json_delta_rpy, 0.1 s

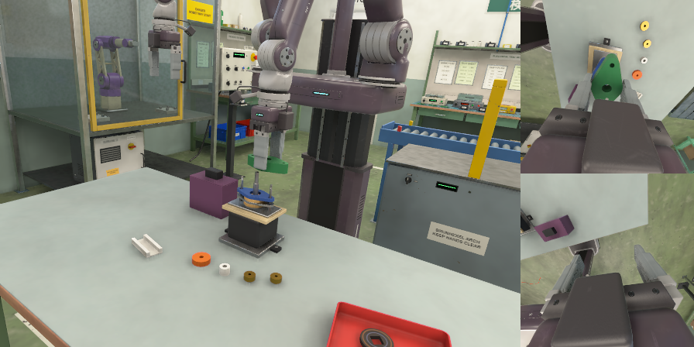R 325 -384 369, 0 -1 -100, 0 -100 1, 94. L 399 95 219, 1 0 -100, 100 9 1, 53. Base. Camera 1006 547 438, -75 -58 -31, -63 77 7

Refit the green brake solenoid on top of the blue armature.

{"right": {"position": {"x": 0.1, "y": -0.6, "z": -0.2}}, "left": {"position": {"x": -1.0, "y": -7.9, "z": -0.6}, "grip": 0.47}}
